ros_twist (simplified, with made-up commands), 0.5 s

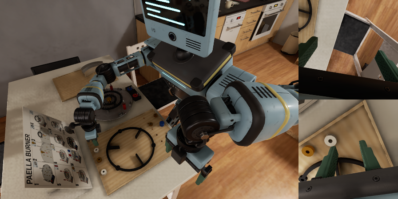R 612 -114 60, -1 0 -100, -40 -91 1, 42. L 465 336 354, 0 0 -100, 0 100 0, 110. Base. Camera 666 440 815, -44 -57 -70, -79 62 -1

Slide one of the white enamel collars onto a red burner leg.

right_twist: {linear: {x: 0.039, y: 0.049, z: -0.012}, angular: {x: 0.00, y: 0.01, z: 0.10}}
right_gripper: {position: 0.042}
left_twist: {linear: {x: 0.000, y: 0.000, z: 0.000}, angular: {x: 0.00, y: 0.00, z: 0.00}}
left_gripper: {position: 0.110}
cmd_vel: {linear: {x: 0.000, y: 0.000}, angular: {z: 0.000}}
